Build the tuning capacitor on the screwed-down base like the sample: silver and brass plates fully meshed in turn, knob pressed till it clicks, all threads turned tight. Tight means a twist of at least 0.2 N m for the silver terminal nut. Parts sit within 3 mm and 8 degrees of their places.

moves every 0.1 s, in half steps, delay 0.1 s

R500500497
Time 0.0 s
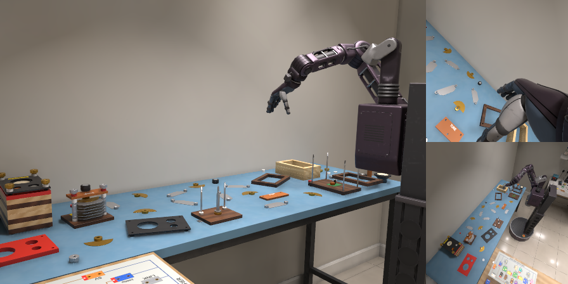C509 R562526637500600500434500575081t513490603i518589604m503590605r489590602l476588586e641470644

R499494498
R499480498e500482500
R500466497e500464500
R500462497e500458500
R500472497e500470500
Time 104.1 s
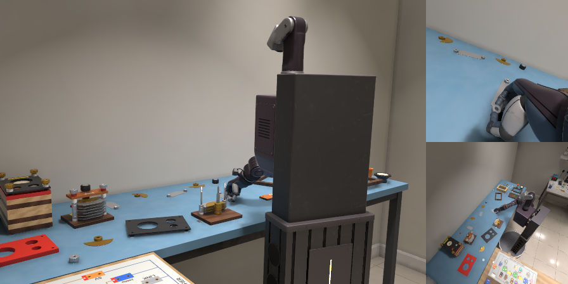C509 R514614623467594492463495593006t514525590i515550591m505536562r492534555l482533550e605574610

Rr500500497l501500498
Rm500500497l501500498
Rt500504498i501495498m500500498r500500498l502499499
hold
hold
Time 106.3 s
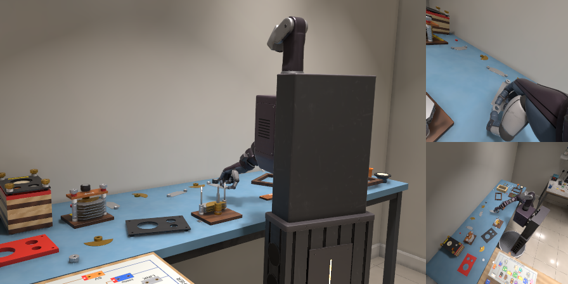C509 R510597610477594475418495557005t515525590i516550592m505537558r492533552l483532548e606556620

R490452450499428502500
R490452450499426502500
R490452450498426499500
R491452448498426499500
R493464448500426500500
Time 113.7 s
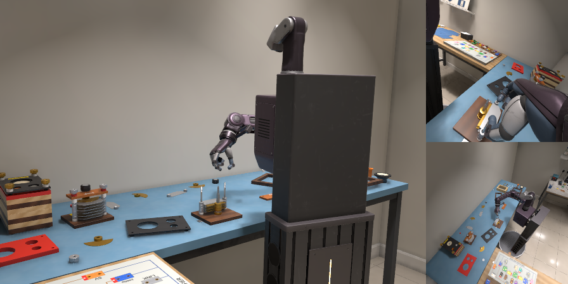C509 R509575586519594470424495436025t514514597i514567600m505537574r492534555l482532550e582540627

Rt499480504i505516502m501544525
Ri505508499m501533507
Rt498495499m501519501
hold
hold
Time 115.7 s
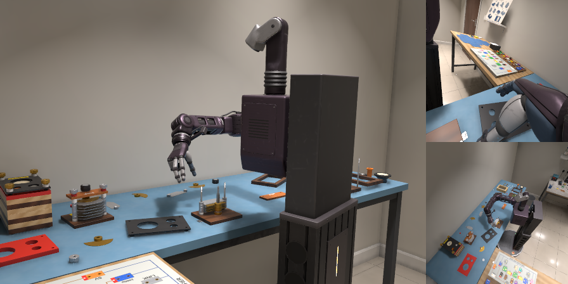C509 R477575562531594483465495407081t513489603i520588605m506590606r492534555l482532550e520540633

hold
hold
hold
hold
R486506520501514502500t500515501i500489500m500489499
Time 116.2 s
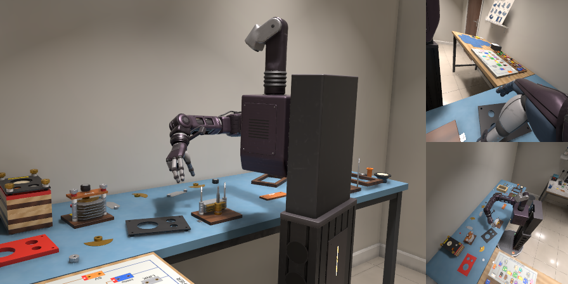C509 R477575562531594483465495406081t513489603i520588605m506590606r492534555l482532550e521540633

R472512544503528505500t500516501i500488500m500488499
R460516574506544506500t500514501i500489500m500489500
R453522597507556508500t500512500i500489500m500488500
R455524612510562508500t500507500i500488500m500488500e561490534
R460524618511562507500t500506500m500488500
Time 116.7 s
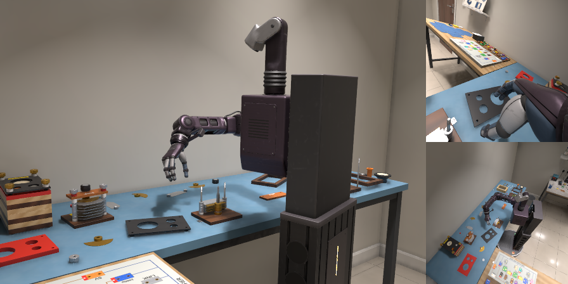C509 R468580579520595478435496424052t513508605i520572606m505573605r492534555l482532550e532540640

R469522620511560507500t500504500m500495500
R476524621510558506500m500497500
R486524622512556505500t500503500i500498500m500498500
R493522622513556502500t501515497i499492499m500492498r500500498l500501498
R503522624512556500500t500505500i500497500m500497500r500501500l500501500e542488512
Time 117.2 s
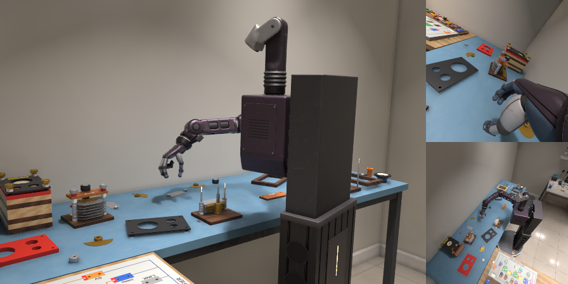C509 R461586612504598481405498467037t513514605i520563605m505564605r492534555l482533550e546539645

R510522624512554500500t500498500i500502500m500501500r500500501
R516520623512554500500m500504501r500500501l500500501
R523520619511552498500
R531520621511552498500t500498500
R538520619511550496500
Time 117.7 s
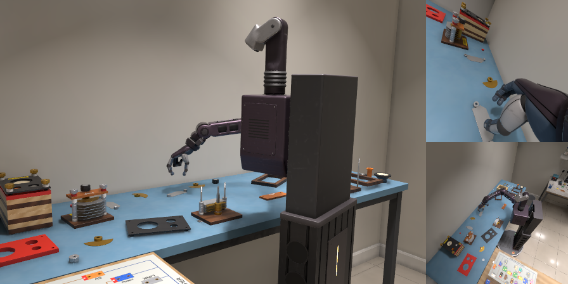C509 R464591642498599489401499511036t513515604i520564605m505564605r492534556l482533550e554538647

R546520617511550496500
R550518612509548495500e524496502
R549518599509542495500
R545516580507536496500
R534520554505526497500
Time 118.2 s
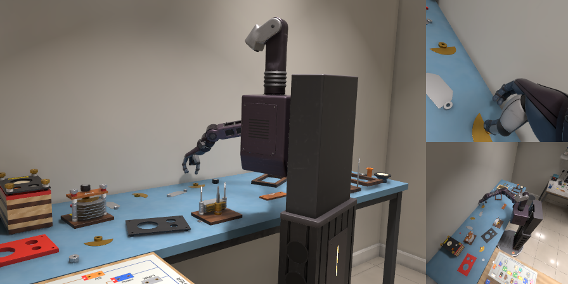C509 R476597675499600498416500555037t513515604i520564605m505564605r492534555l482533550e561538647

R520520530503514498500
R507512512
R501502502502502499500
hold
hold
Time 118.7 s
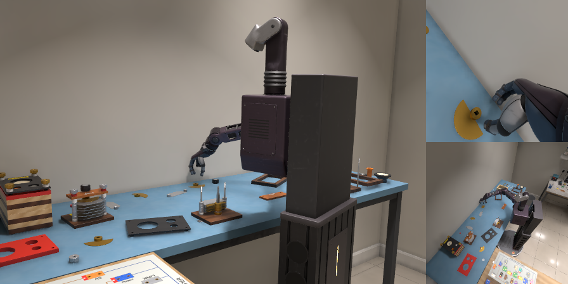C509 R480600681500600500422500563037t513515604i520564605m505564605r492534555l482533550e561540647

hold
hold
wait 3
R496514489
R493530481
R492538479
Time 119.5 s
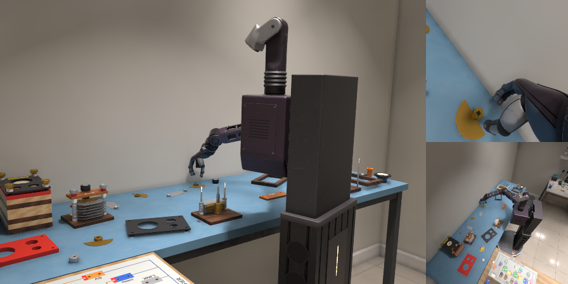C509 R479604679500600500422500563037t513515604i520564605m505564605r492534555l482533550e560541647

R494534485
R497530490
R499524494
R500514496
hold
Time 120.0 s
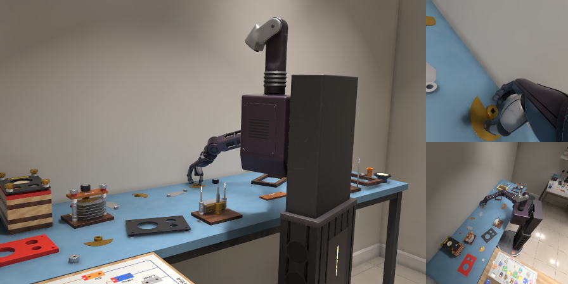C509 R478611677500600500422500563037t513514604i520564605m505564605r492534555l482533550e558545646

hold
Rt500505500i500496500m500495500
hold
Rt500505500i500496500m500495500
Rt500504500i500496500m500495500
Rt500504500i500496500m500495500
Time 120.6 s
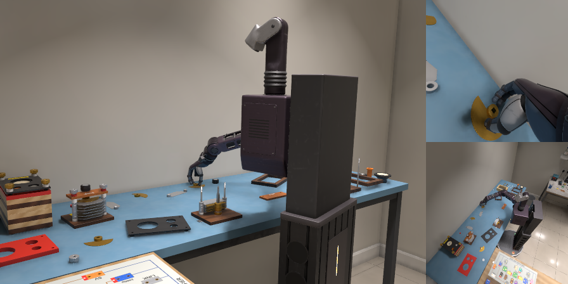C509 R479611677500600500422500563029t513518604i520560605m505559605r492534555l482533550e558545646

Rt500504500i500496500m500495500
Rt500505500i500496500m500495500
Rt500505500i500496500m499500500
Rt500505500i500496500m500501500
Rt500502499i500499500m500498499
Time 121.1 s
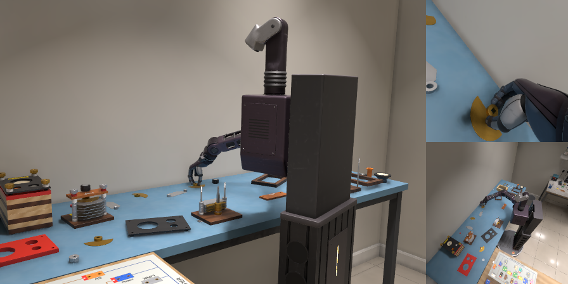C509 R479611677500600500422500563020t513522605i520554605m505555606r492534555l482533550e558545646

Rt500506498i499498499m500495498r500500499l500500499
Rt501510497i499496498m500493498r500500497l500500498
Ri499495498l501500498
Rt501510498l501500498
Rr500500498l501501498
Rr500500498l500500498
Rt501511497r500500498l500500498
Ri499495499m500494498r500500498l500500498
Rr500500498
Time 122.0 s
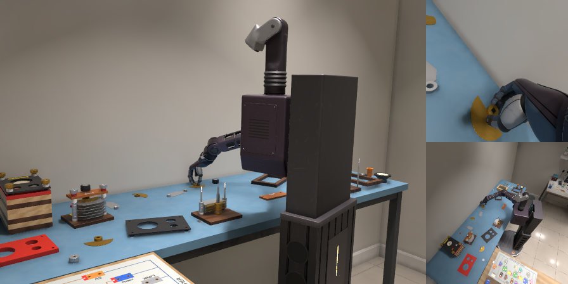C509 R479611677500600500422500563018t513524604i520554605m506554605r492534550l482534545e558545646

Rl501499501
hold
hold
hold
Rl501499501
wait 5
R499488498
R500474496
R495464484500492500500
R491462468500480500500e510474506
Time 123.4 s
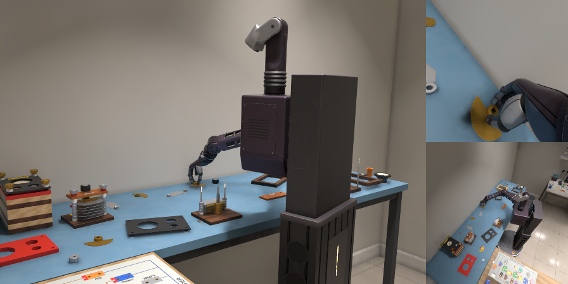C509 R478608677500600500422500562018t513524604i520554605m506554605r492534549l483532547e559543646

R485466444500462500500
R481472421500446500500
R480476403500434500500
R481476397500428500500
R487474394498424501500
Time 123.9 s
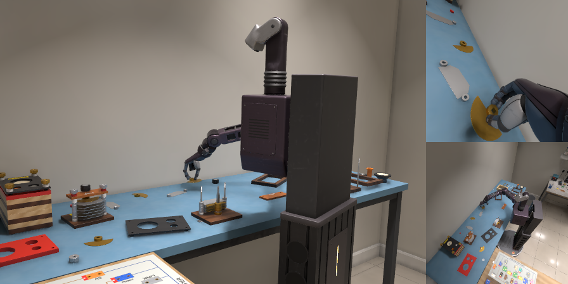C509 R474600659500600501403500523018t513524604i520554605m506554605r492534549l483532547e561539647

R491474394497424499500
R498474397499426498500
R500474398500426500500
R506474399498424501500e478496499
R511476403497426499500
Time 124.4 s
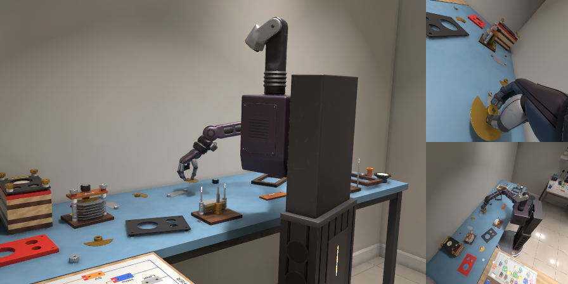C509 R473594633500600501409500458018t513524604i520554605m506554605r492534549l483532547e558538647

R515474403499424498500
R520474407500426500500
R524474410498426501500
R528476414497426499500
R531476415499424498500e455496491
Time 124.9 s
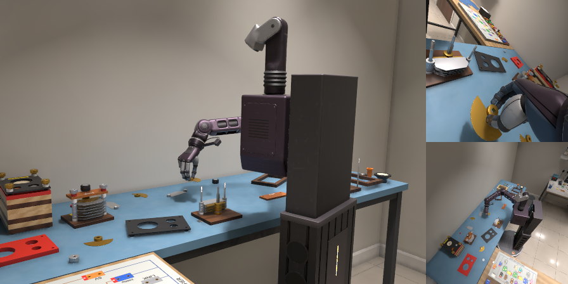C509 R478587609499600500456500410018t513524604i520554605m506554605r492534549l483532547e549538646

R536476419500426500500e453486491
R540474421500426500500e450470490
R543474426499426498500e446456487
R545474430499426498500e442442483
R547476433500426500500
